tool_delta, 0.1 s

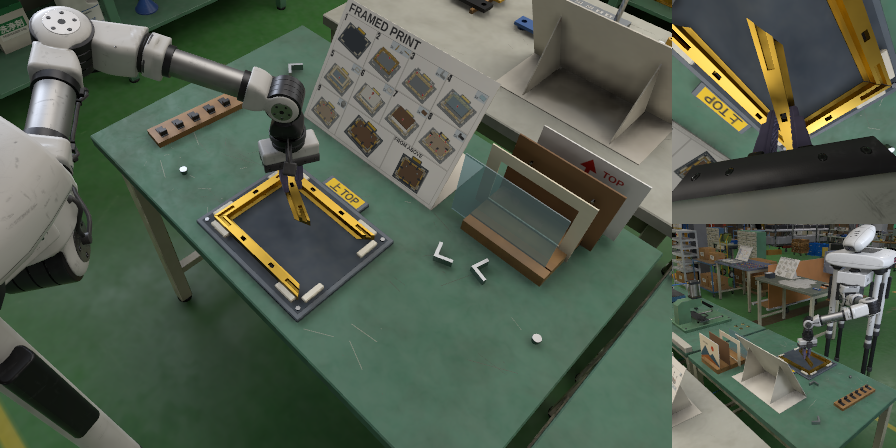R -85 850 751, 0 100 0, -95 0 -32, 17. Base. Camera 931, 1 80 61, 100 -1 0

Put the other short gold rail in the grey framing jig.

R546492495501500536483 B500500500
